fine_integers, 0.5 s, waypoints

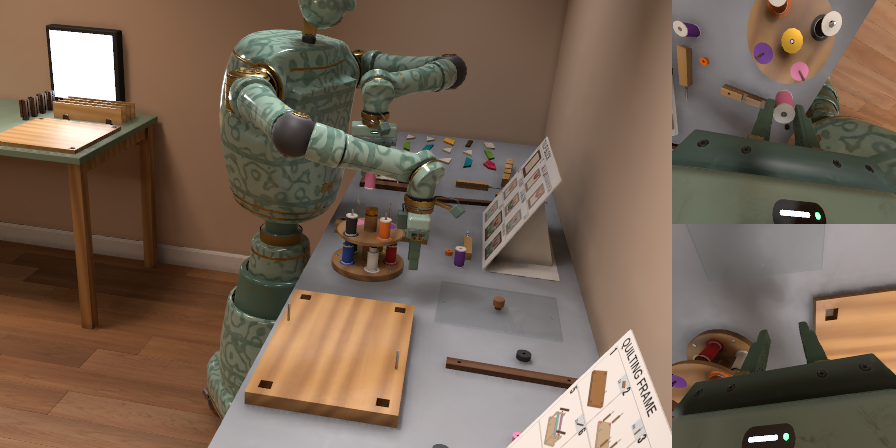R 539 -227 109, 0 -1 -100, 49 -87 1, 41. L 317 -57 228, 0 2 -100, -84 -54 -1, 27. Base. Camera 1156 -1558 778, -49 79 -38, 83 55 6
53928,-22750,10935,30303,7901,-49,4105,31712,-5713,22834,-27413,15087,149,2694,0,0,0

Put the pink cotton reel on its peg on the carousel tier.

53940,-22712,11009,30303,7905,-34,4105,31439,-9688,23050,-27537,15042,20,2145,5,-3,-1
